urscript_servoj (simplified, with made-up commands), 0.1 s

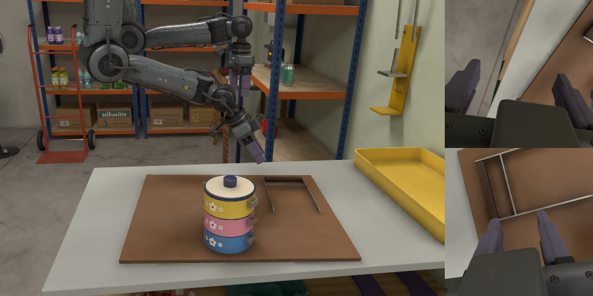R joints -11 -10 -16 83 38 -38 -1, 432 -167 128, 50 -21 -84, -38 -92 0, 45. L joints 9 -4 -21 92 -3 -103 24, 457 74 275, 0 0 -100, 0 -100 0, 94. Torso joints 739. Base. Camera -35 -1092 560, 33 87 -37, 94 -34 3
right: servoj([-0.1898, -0.1717, -0.2714, 1.4490, 0.6714, -0.6579, -0.0174])
right: rq_move(132)
left: servoj([0.1652, -0.0753, -0.3711, 1.6115, -0.0470, -1.7926, 0.4241])
left: rq_move(0)
set_torso([0.739])
set_base([0.000, 0.000, 0.0000])

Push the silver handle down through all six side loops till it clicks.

right: servoj([-0.0877, -0.1634, -0.3302, 1.2608, 0.6234, -0.5900, 0.0825])
left: servoj([0.1652, -0.0760, -0.3699, 1.6110, -0.0471, -1.7927, 0.4231])
